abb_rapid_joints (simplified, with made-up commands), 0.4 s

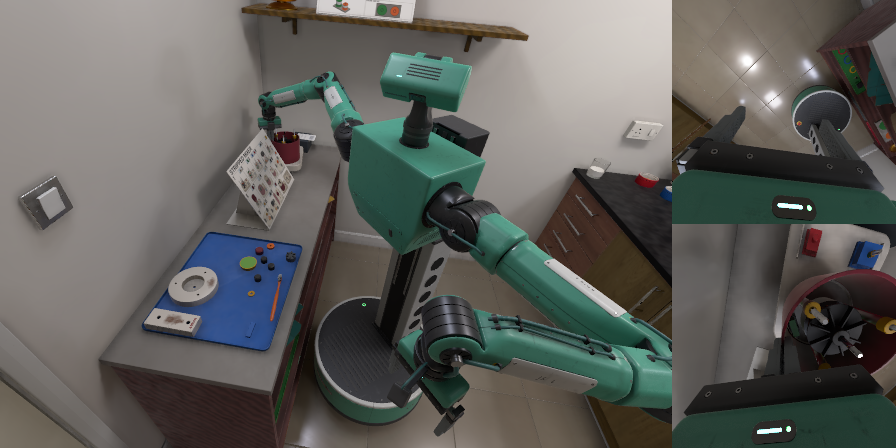R joints 65 113 -101 58 -63 68 -141, 95 -938 153, -1 0 -100, -99 16 1, 3. L joints 5 88 11 126 98 -103 37, 389 448 313, 0 0 -100, 0 -100 0, 110. Torso joints 660. Base. Camera 675 564 900, -44 -64 -63, -85 52 7
T_ROB_R: MoveAbsJ [65.1,112.9,-100.5,58.5,-63.3,67.8,-141.3], v10, fine, tool0;
T_ROB_R: g_MoveTo 2.9;
T_ROB_L: MoveAbsJ [4.5,88.3,10.9,126.3,98.0,-103.4,37.2], v10, fine, tool0;
T_ROB_L: g_MoveTo 110.0;
Set_torso [659.8];
Set_base [0.0,0.0,0.0];

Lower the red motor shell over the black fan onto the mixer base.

T_ROB_R: MoveAbsJ [64.4,113.2,-99.5,58.7,-63.7,68.3,-141.0], v20, fine, tool0;
T_ROB_R: g_MoveTo 0.0;
T_ROB_L: MoveAbsJ [4.5,88.2,10.9,126.3,98.0,-103.5,37.2], v10, fine, tool0;
Set_base [0.1,0.0,0.0];
